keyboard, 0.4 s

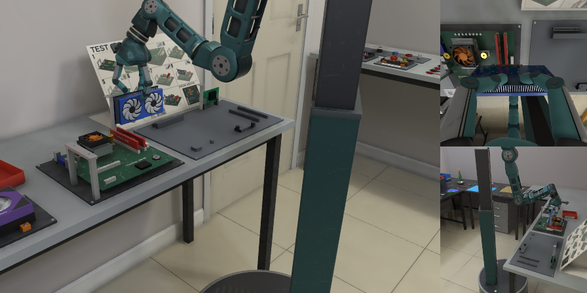R -234 407 1201, 2 100 0, 95 -2 30, 31, tips 0 -22 149, 19 11 150, -24 14 152. Base. Camera 579, 1 43 90, 100 -2 0

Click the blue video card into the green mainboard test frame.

> a28 f3 s92 l1 x14
